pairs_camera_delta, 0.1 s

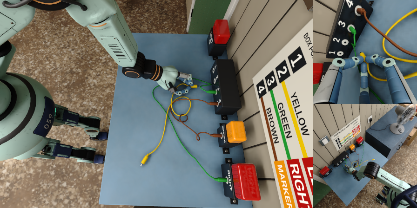R 136 -79 700, 85 23 47, -52 32 79, 6, tips 0 -12 144, 10 4 144, -10 3 144. Base. Camera 628, 0 -39 -92

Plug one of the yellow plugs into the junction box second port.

position x=+0 y=+1 z=+2 grip=-4 thumb thumb_x=+0 thumb_y=+0 thumb_z=+0 index index_x=-3 index_y=+1 index_z=-1 middle middle_x=+3 middle_y=+1 middle_z=-1 | base forward=+0 left=+0 turn_left=+0.0
